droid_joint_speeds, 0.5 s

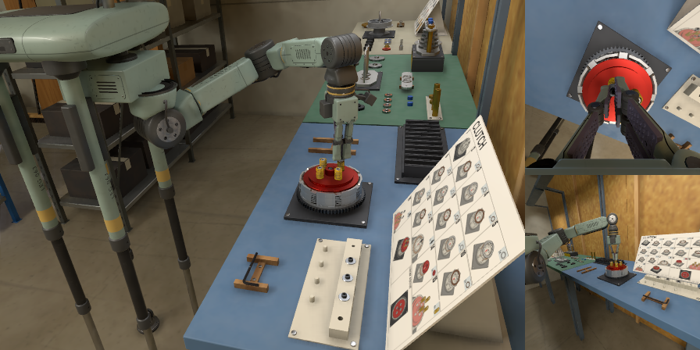R joints -55 105 75 100 72 101 -78, 709 20 136, 0 0 -100, 49 -87 0, 6. Torso joints 618. Base. Camera 834 -919 605, -29 82 -49, 95 29 -8

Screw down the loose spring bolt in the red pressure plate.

[0.02, -0.01, 0.00, -0.02, 0.02, 0.02, 2.22, 0.95, 0.000, 0.000, 0.000, 0.000]
